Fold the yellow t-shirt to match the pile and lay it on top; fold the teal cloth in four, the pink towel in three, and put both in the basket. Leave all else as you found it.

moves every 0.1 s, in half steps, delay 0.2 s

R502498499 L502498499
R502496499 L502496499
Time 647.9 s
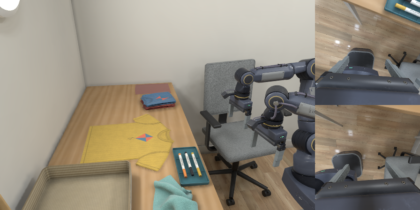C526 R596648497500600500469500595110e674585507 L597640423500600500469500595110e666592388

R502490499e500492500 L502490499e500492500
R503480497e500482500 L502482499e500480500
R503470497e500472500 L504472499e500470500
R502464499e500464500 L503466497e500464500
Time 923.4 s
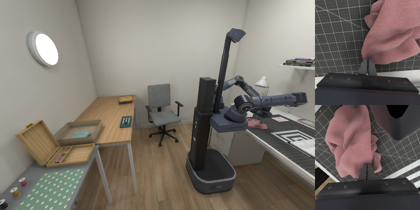C523 R768675529500600500592500461002e752582461 L781685570500600500400500505003e735578611

R495460497 L494460499
R495462497 L494464499
R498470499 L496470499
R498480499 L496480499
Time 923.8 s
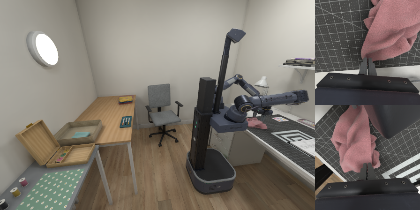C523 R768667529500600500592500461000e750576459 L780677570501600500400501505003e733573613

R498488500 L498488499
hold
hold
hold
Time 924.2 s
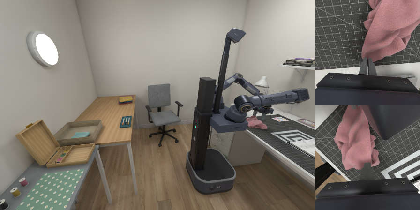C523 R768664529500600500592500461000e750574459 L780674570500600500400500505003e732571613

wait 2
R496498501507498511510
R496498501512498524500
R500500498513500530500
R500500500511500530516
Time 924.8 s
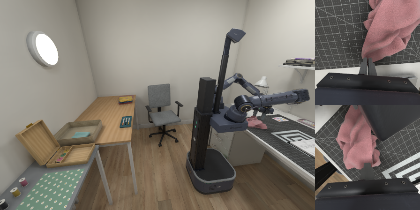C523 R767664529491600504592509462000e750577457 L780674570500600500400500505003e732571613

R502500500511500530500
R504498501513500530505
R506500499513500530500e505550497
R506500499513500530506
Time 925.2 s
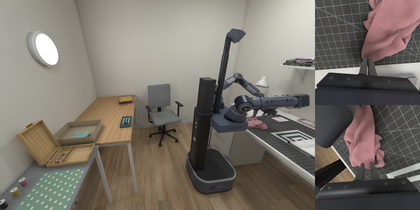C523 R768664529472595512588531464021e751583455 L780674570500600500400500505003e732571613

R504500501511500530500
R502498501511500530505
R500498502513500530500
R498502500510500526500
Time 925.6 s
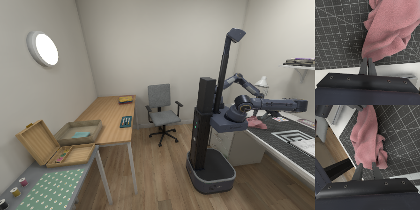C523 R770664529449583521577556468032e753595457 L780674570500600500400500505003e732571613

R496508501506500517500
R496516501
R498524499
R498532499
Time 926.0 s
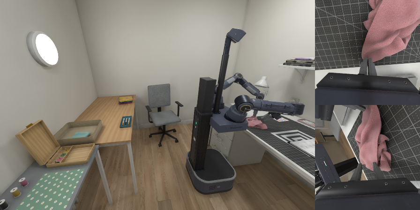C523 R770666529438574526569567472032e753601460 L780674570500600500400500505003e732571613

R498534500e500528508
R498534500
R498526500
R496518501
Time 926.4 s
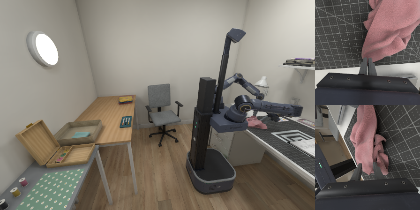C523 R770673529438574525569567472032e753606461 L780674570500600500400500505003e732571613

R494510501
R492506502
R488504503
R486502503
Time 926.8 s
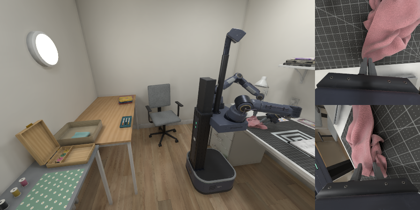C523 R769676529438574525569567472032e753607461 L780674570500600500400500505003e732571613

R488500503
R491500504
hold
hold
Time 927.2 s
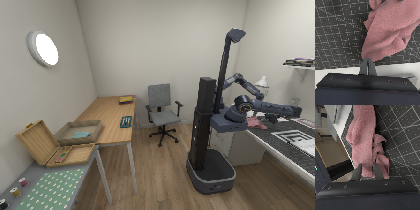C523 R767676530438574525569567472032e753607460 L780674570500600500400500505003e732571613

hold
R496502499500500500494
R494506501500500500490
hold
R498502500500500500490
R500500498500500500494
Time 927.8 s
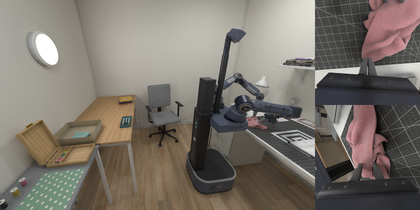C523 R766677530438574526569567472032e753608460 L780674570500600500400500505003e732571613

R500500498500500500490
R501502498
R500502500500500500494
R500500500500500500494
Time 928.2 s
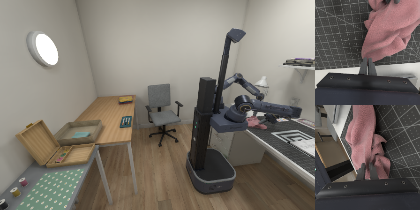C523 R766678530438574526569567472012e753608461 L780674570500600500400500505003e732571613

R500500498
R500500498
hold
R498500500500500500490
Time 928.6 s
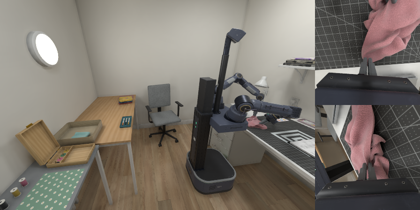C523 R767678530438574526569567472005e753608461 L780674570500600500400500505003e732571613

R498498500500500498500
R500494498498498492500
R503488495495496487500
R505478495494496485500
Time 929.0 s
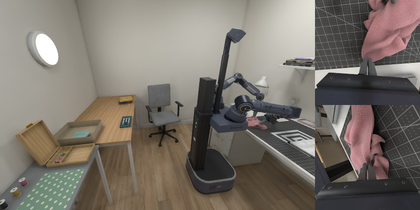C523 R767678530438574525569567472004e753608461 L780674570500600500400500505003e732571613

R505468497494494485500
R507460494494494485500
R507460494494494485500e498464492
R507460494494494485500e499470494
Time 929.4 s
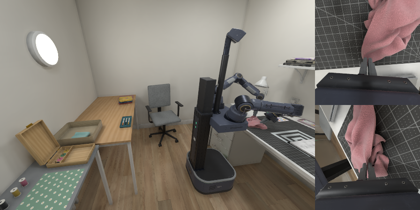C523 R768673529446582520577557472004e753599459 L780674570500600500400500505003e732571613

R505464495494494485500e499470496
R505474495494494485500e497466497
R503484495496496484500e497470497
R501490498e500486502
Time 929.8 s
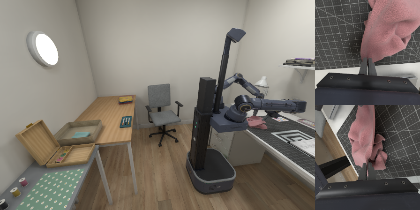C523 R770666528454587515583548473004e753594458 L780674570500600500400500505003e732570613

R500494500499498496500e500498502
L498498500
hold
hold
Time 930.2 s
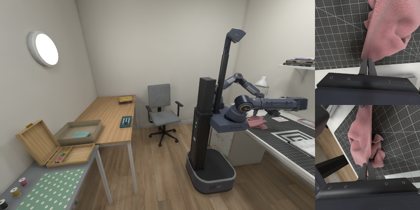C523 R771664527460591512587542474004e752590457 L780674570500600500400500505003e732571613

R498494499499496494500 L496492499500498500500
R499486496498492490500 L494482499500496500500
R499474494497490488500 L487468499
R496464493497488488500 L484456500500496500500
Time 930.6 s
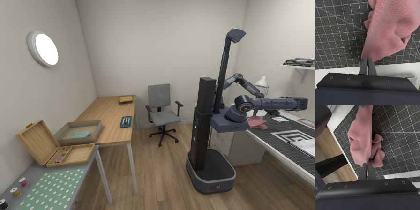C523 R771663527462592510589539476004e752588457 L780673570500600500400500503003e731569613

R496456493499488488500 L482444500
R496448493499488488500 L479432499500496502500
R494442491497490488500 L477426499500496502500e474458510
R494436491497490488500e488460493 L477422497500496502500e470458511
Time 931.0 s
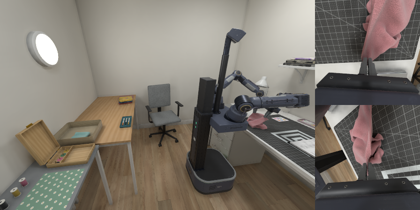C523 R770654526470595506594531484004e750580455 L776661570500600500400500501003e727561615

R494432491497488488500e486460491 L475418498500496500500e465454508
R494432491497488488500e484458493 L475418498500496500500e464454504
R492432492497488488500e484458493 L477422499e466458504
R492432494498490490500 L477422499500496502500e467462501
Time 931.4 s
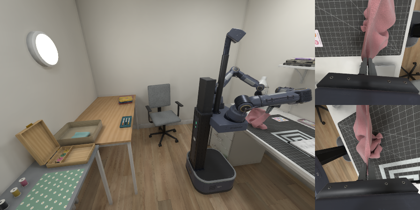C523 R769642524477597503597523490004e748573454 L772646569501600500400501498003e721553616

R492432494500492492500 L479422497e467464501
R492426494500492492500 L479418497500496500500e465464500
R490418492501494494500 L479412497
R487410495501494494500 L477404497500496500500
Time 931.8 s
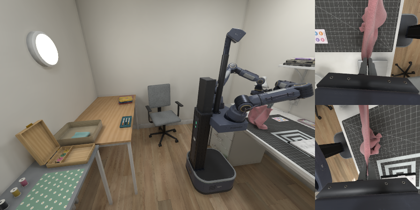C523 R768625522485599501599515497004e743561452 L767627569500600500400500495003e711541617

R486400493501494494500 L477394497
R486398493499494494500e474458502 L475392498500498502500
R484396493499494494500e475462506 L476392495500496502500
R484396493499494494500e471458509 L477394497
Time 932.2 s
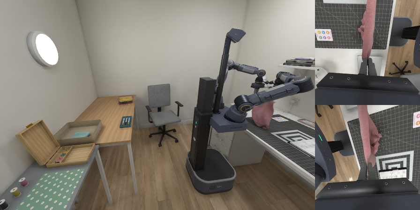C523 R766606521489599501599511501004e738553451 L763607568501600500400501493003e703535616

R484396493501494494500e460444513 L477394497
R484402493501494496500e453440517 L477400497500498500500
R487406495501494494500e450442522 L479406499500496500500
R488418494499494494500e456452523 L481418498500496500500
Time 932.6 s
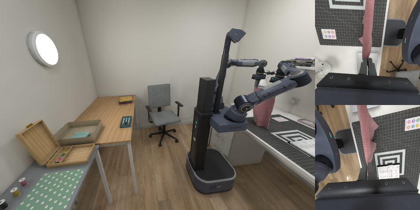C523 R762582520493600500600507506004e728539453 L758582568500600500400500491003e694527613

R490430494499494494500e469466517 L484430500500496502500
R493442496501494494500e475474514 L487442499500496502500
R495460497501494494500e479482509 L492460500
R495472497501494494500e483486506 L492474500502498500500
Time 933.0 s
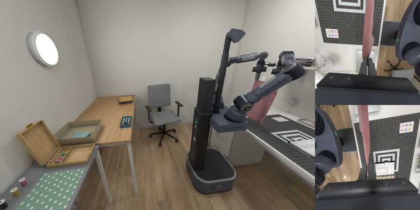C523 R761567519497600500599503510004e721532457 L755568567500600500401500489003e692526612

R496486499499496496500 L494488501
L498496500500498500500
R500500498
L498500500
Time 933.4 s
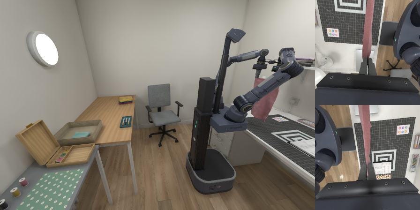C523 R760563519500600500599500513004e717529458 L754563567500600500401500488003e692525610

hold
hold
hold
hold
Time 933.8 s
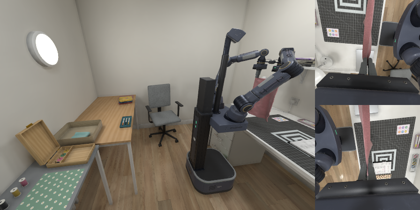C523 R760563519500600500599500513004e718529458 L754563567500600499401500487003e692525610

hold
hold
hold
B498500497
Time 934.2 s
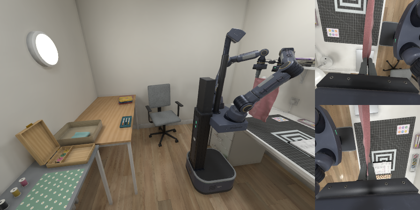C523 R760563519500600500599500513004e718529458 L754563567500600500401500487003e692525610

B494500489
B488499479
B481499469
B476499460
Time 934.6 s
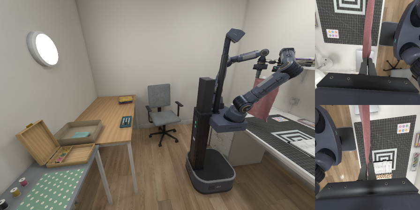C523 R759563516500600500599500511004e716529457 L753563565500600499401500490003e692525610

B471499451
B466499442
B462500436
B458500429
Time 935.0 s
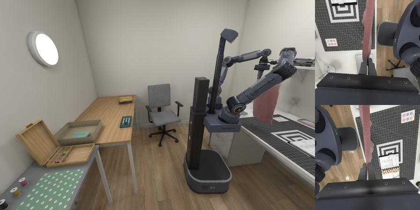C523 R745563500500600500600500498004e697529448 L746563549500600500400500502003e691525603

B457500426
B453500421
B453500420
B453500420
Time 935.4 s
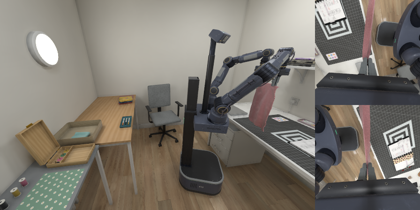C523 R719563479500600500597500477004e662529439 L730563527500600500403500524003e688525591

B453500420
B454500422
B456499426
B459499430
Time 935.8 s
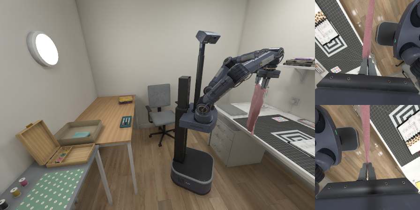C523 R680563461500600500587500452004e610529438 L704563504500600500413500549003e680525576

B462499436
B467500443
B471500451
B476499458
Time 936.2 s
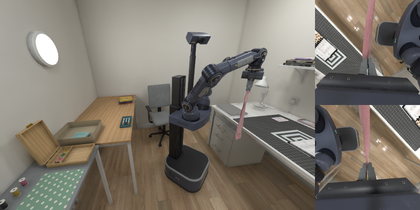C523 R653563455500600500578500437004e584529444 L684563493500600500423500563003e674525569

B482499469
B488499480
B494500490
B498500495
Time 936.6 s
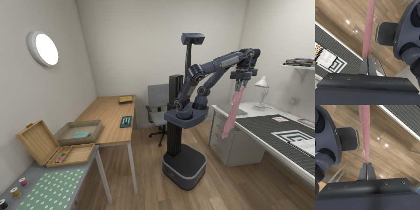C523 R635563454500600500570500428004e561529452 L670563488500600500431500572003e668525564

B499499495
B499498491
B499497485
B498496479
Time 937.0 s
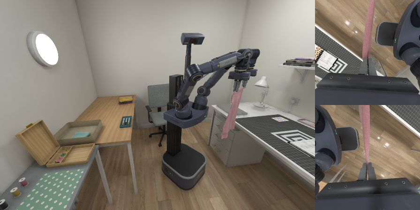C523 R633563454500600500569500427004e560529453 L669563487499600500432500573003e668525563

B497496474
B497495470
B496494465
B496493460
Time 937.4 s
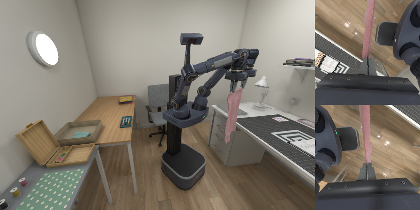C523 R624563450500600500563500423004e552529454 L662563481500600500437500578003e667525557

B495492455
B494492451
B494491446
B494490442
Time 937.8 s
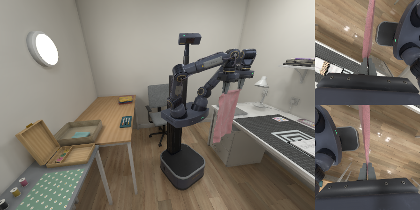C523 R606563443500600500552500414004e533529458 L647563468500600500449500586003e662525542

B493489438
B492489436
B492489432
B492488429
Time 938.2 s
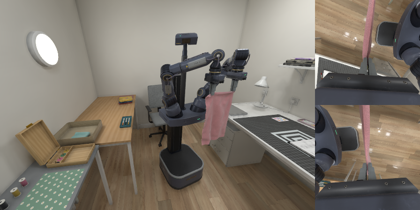C523 R580563439500600500535500406004e512529467 L626563456500600500465500594003e654525526

B491487424
B491487423
B491487422
B490487419
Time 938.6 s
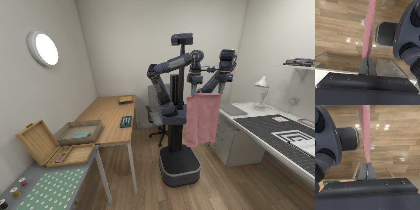C523 R549563440500600500513500401004e489529483 L598563447500600500487500599003e641525509

B490486417
B490486414
B490486415
B490486414
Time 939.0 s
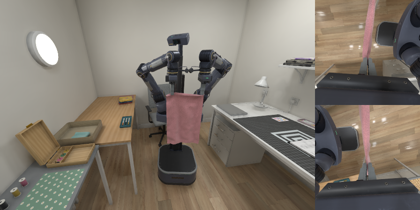C523 R520563448500600500491500400004e473529500 L569563444500600500509500600003e627525497

B490485414
B490485412
B489485412
B489486412
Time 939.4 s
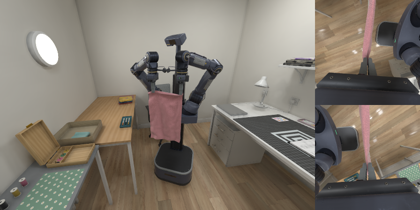C523 R485563468500600500463500407004e453529535 L530563450500600500537500593003e599525483

B490486413
B490486415
B490486417
B491486419
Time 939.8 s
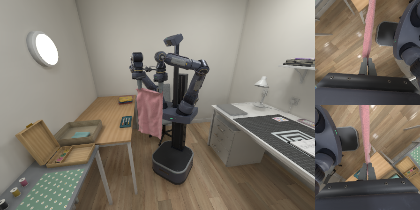C523 R463563490500600500443500418004e447529559 L503563462500600500557500582003e580525479

B491486419
B491487423
B491488426
B492488429
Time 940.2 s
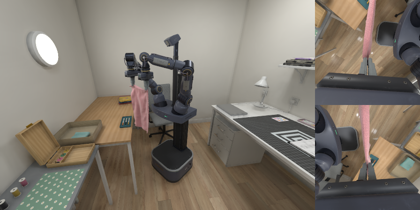C523 R443563523500600500423500437004e447529597 L474563485500600500578500563003e549525481

B492488430
B492489435
B493490439
B493490440
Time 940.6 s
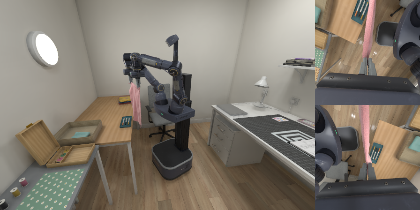C523 R435563547500600500412500452004e452529616 L459563504500600500588500548003e534525486

B494491445
B495492451
B495492453
B495493459
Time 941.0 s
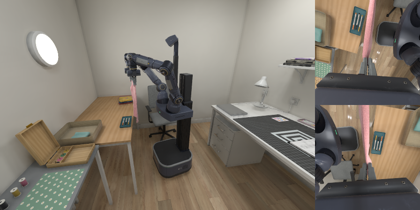C523 R432563571500600500405500467004e461529636 L448563525500600500595500532003e519525493

B496493464
B496494468
B497496474
B498497478
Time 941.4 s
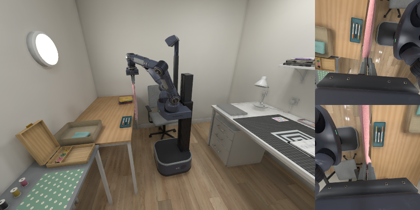C523 R432563589500600500402500480004e471529652 L442563541500600500598500520003e507525502

B499497484
B499498489
B499499494
hold
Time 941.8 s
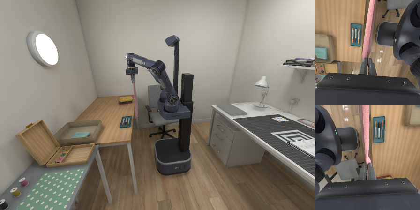C523 R433563596500600500401500485004e475529657 L440563548500600500599500514003e503525505

hold
hold
hold
R502498501500500500500
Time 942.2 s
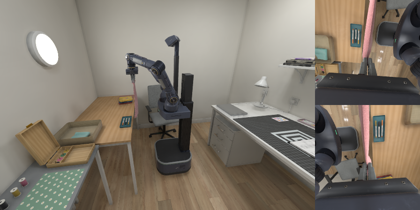C523 R433563596500600500401500486004e475529657 L440563548500600500599500514003e503525506

hold
hold
hold
hold
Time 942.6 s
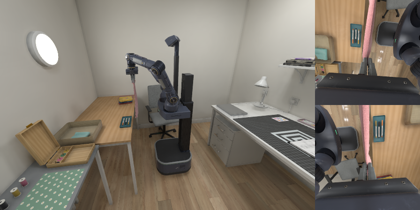C523 R433563596500600500401500485004e475529657 L440563548500600500599500514003e503525506

hold
hold
hold
hold
